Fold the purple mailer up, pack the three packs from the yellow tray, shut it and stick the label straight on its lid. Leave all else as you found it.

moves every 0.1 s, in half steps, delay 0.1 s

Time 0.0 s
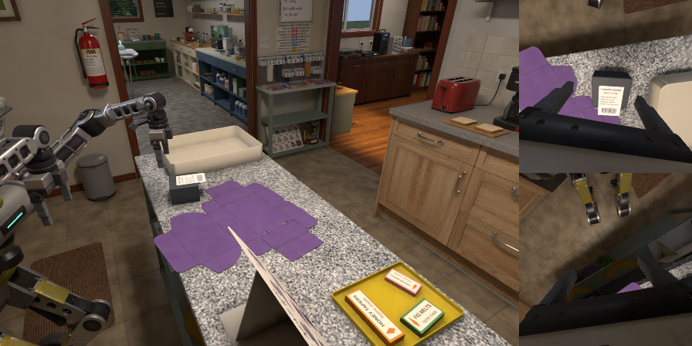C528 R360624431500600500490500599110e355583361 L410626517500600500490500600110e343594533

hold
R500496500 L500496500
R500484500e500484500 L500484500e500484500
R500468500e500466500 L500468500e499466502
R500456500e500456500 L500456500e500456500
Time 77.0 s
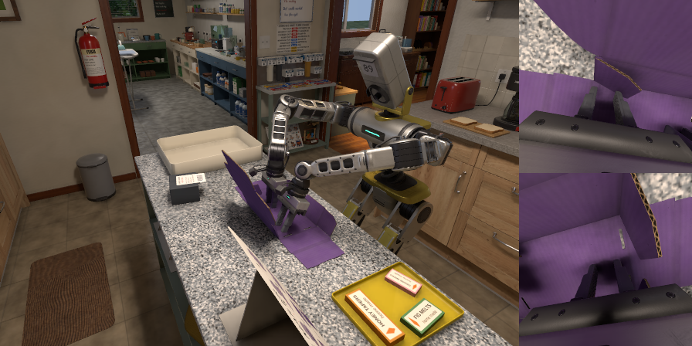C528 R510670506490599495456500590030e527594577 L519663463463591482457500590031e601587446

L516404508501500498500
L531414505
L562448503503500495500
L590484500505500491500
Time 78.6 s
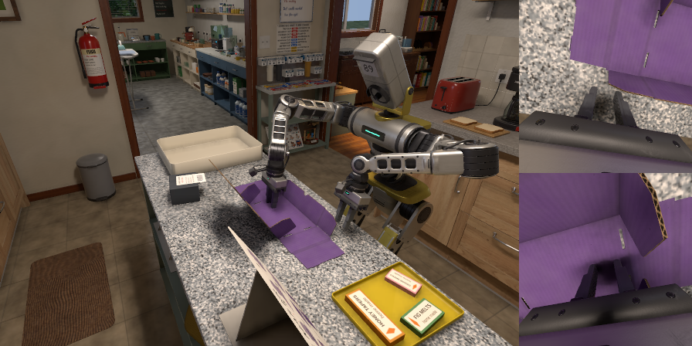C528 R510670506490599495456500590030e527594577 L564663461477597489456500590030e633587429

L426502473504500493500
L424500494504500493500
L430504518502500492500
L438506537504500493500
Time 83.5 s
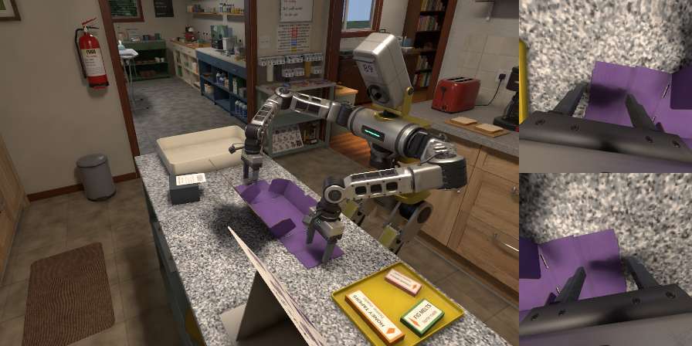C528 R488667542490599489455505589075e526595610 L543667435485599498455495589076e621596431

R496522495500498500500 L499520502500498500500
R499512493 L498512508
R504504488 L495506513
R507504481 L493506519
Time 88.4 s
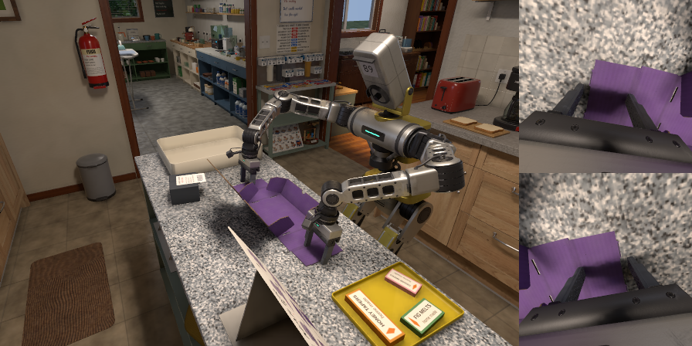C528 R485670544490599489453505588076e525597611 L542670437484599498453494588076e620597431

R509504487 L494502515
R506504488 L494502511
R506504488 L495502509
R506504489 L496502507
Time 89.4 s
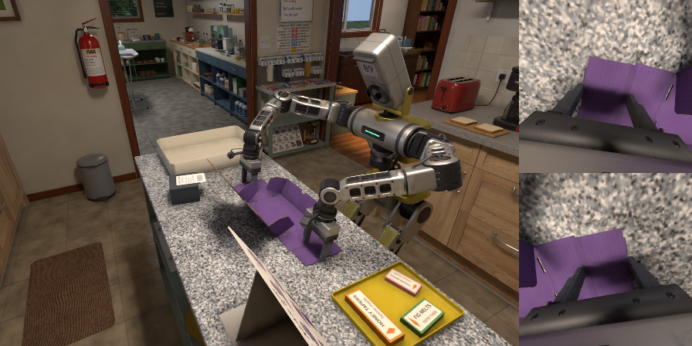C528 R487670542491599489454505588077e525597609 L541670440485599498453494588077e618597431

R506486488 L495484509
R507474486 L494474511e498484504
R510470485 L493468514
R512470481 L491468518
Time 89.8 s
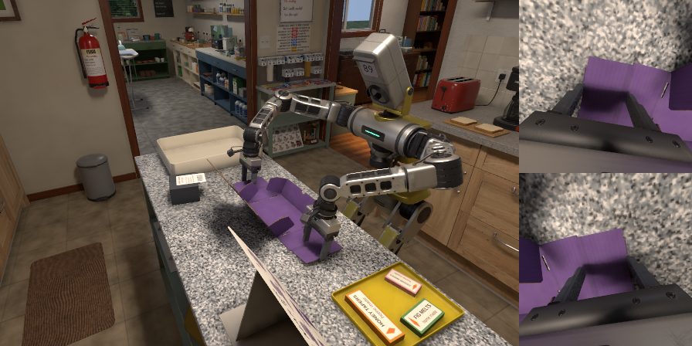C528 R487666541491599489453505588077e526595609 L541665440485599498453495588077e619594432

R513472480 L489470521
R513472475 L488472523
R515476472 L486476527
R516480470 L485480528
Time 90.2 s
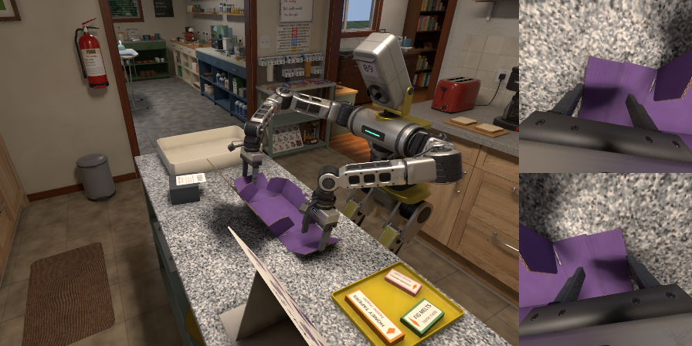C528 R489659539490599489454505588077e526592608 L540659443485599497453495588077e618591433

R514484473 L486482527
R504490493496498498500 L496488507504502500500
R494496515e503494515 L510496485
R495508527490500497500 L518508478509500505500
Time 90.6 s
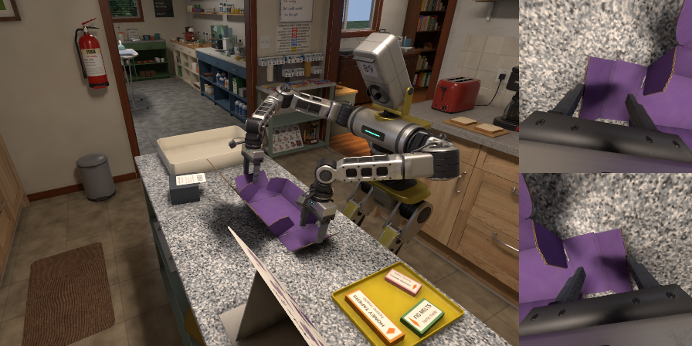C528 R489656538491599489453505588075e526590608 L539656444486599499453495588076e618590433

R502520526483500493500 L524522485515500510500
R503528524482500491500 L523530490518500509500
R503532520484500492500 L518532491516500508500
R502536513489500494500 L512536495511500506500
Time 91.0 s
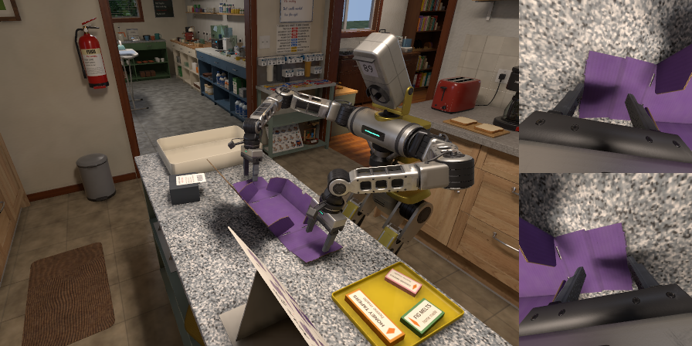C528 R489662543496597477454518587075e527595617 L544662441479597510454481587076e626596429

R502536505 L505536498
R502524501 L501524498
hold
L500500500
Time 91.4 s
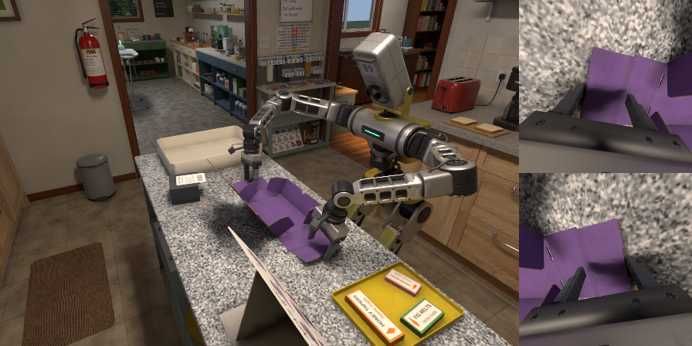C528 R490667544497597476454520586075e527598618 L545667441478597512454479587076e627598428

hold
L499500502
R503504495 L496504507
R506508488 L494506512
L495506509
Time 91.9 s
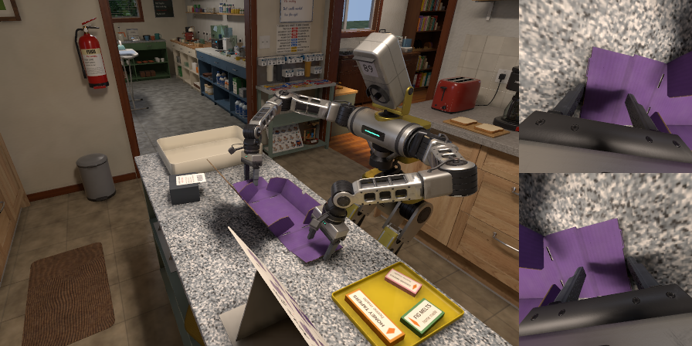C528 R490667543497597476454520586075e527598617 L544667442478597512454479587076e626598428

R504500493498500499500 L496500507502500501500
R505486491495500497500 L495488509505500503500
R506472488491500495500 L494472511509500505500
R509458482489498494500 L492458516511500506500
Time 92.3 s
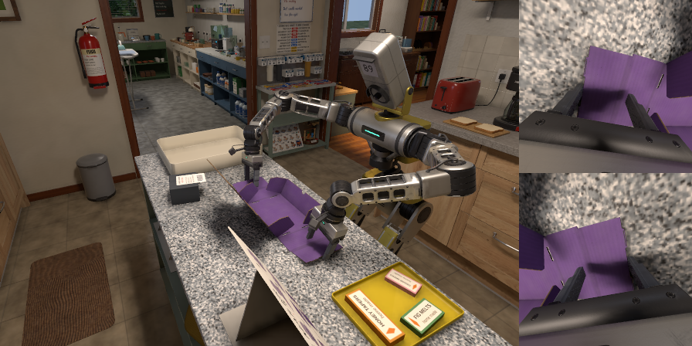C528 R490666543498597475454522586076e527597618 L544666442478597513454478586077e627598428

R511450479488498494500 L489450521512500506500
R514446473488500494500 L487448525512502506500
R515448472489500494500 L485448528511502506500e500482504
R517452468489500494500 L483450532511500506500e495480506
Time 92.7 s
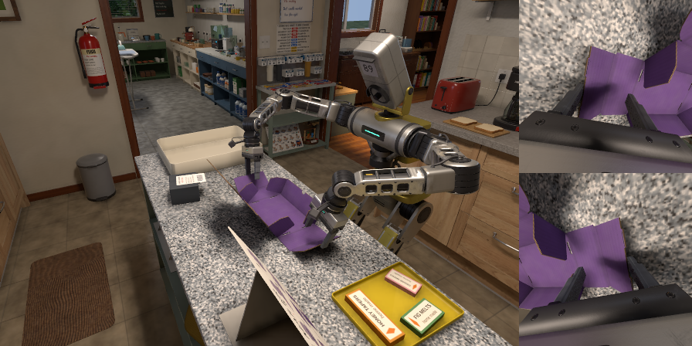C528 R492655539501595468455529584076e528595619 L542655446474594520455470584076e627595428

R518454465489500494500 L482454534509500505500
R520456461491500495500 L481458537507500504500
R521460459495498497500 L480462539505500503500
R522466457496498498500e500478475 L478466543505500503500
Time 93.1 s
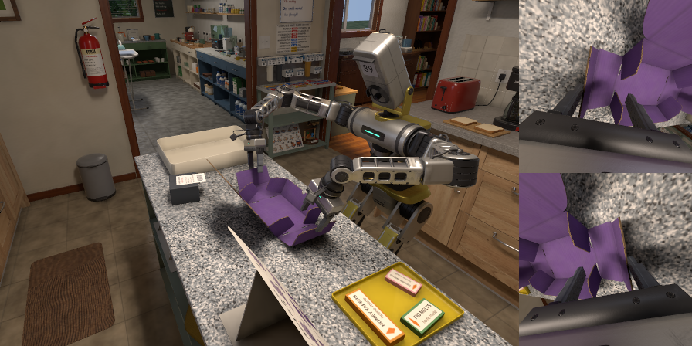C528 R496646531504592462456536582075e528592615 L538645453471593524456464582076e625591430

R523472456 L477472544
R524478454 L476478546
R525484452 L474482550
R525488452 L474488550
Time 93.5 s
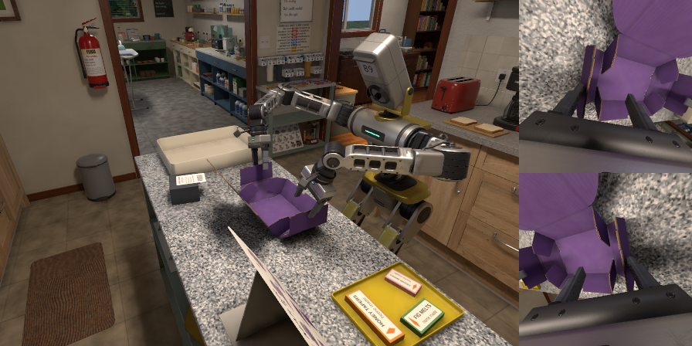C528 R502640522505592461456537582075e527588608 L533639463470592526456463582076e619588434

R526492450 L472494549
R526496450498500499500 L472498549
R525502452 L473502547
R521504459 L479504541
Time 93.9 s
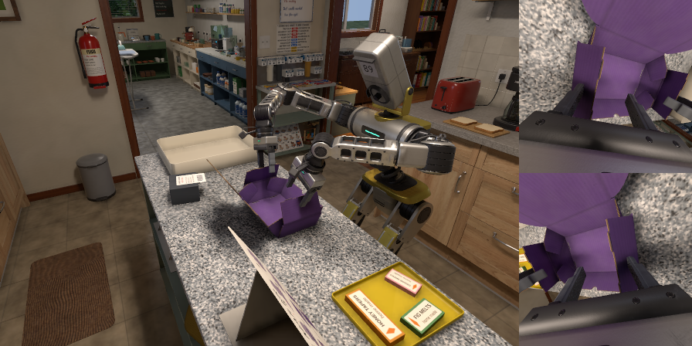C528 R507638511505592461456537582075e527587600 L527638474471592526456463582076e611587438

R515504472 L486504527
R501502498 L499500502
R485498524 L512498477e517496489
R475498543 L523498456e533498479
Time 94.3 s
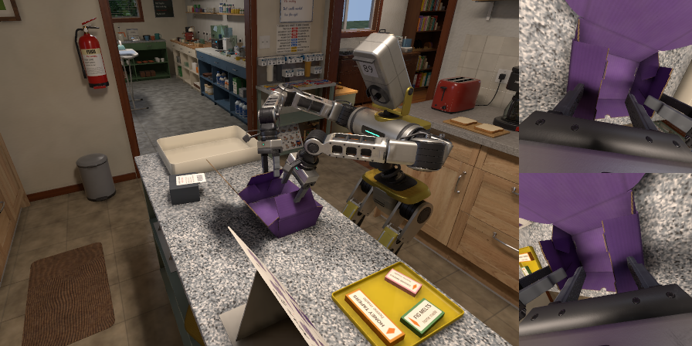C528 R509638508505592461456537582075e527586599 L526638477470592526456463582076e611586439

R471504555 L530502443
R469512560502500501500 L531512440
R469520560 L531520441498500499500
R470528557504500502500 L529530445495500497500
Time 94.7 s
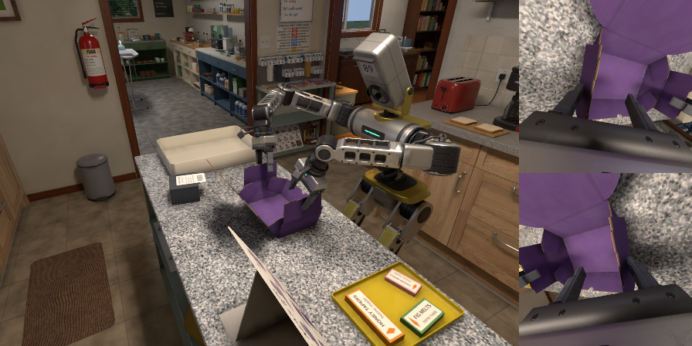C528 R503640520505592461456537582075e527589609 L532639465470592526456463582076e619589433

R472536553505500503500 L528536447495500497500
R471540551511500506500e503506520 L528540447491500495500
R473536547514500507500e504498513 L526536450486500493500
R482500535 L518500465
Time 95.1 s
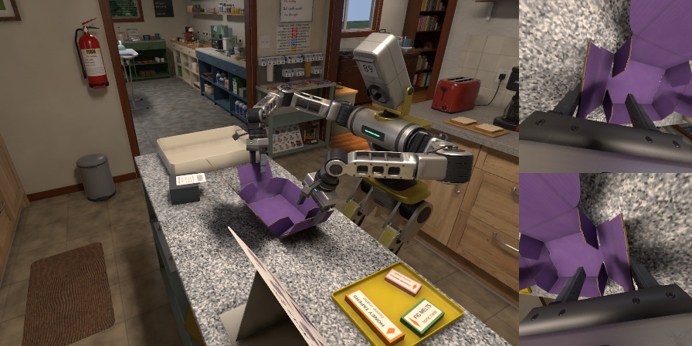C528 R496648531502594467455531584075e528591614 L538647453473594520455469584076e624592430

R488460523 L511460479496500498500
R494438511 L506440489
R499440502 L502442496
R501464498 L499464502
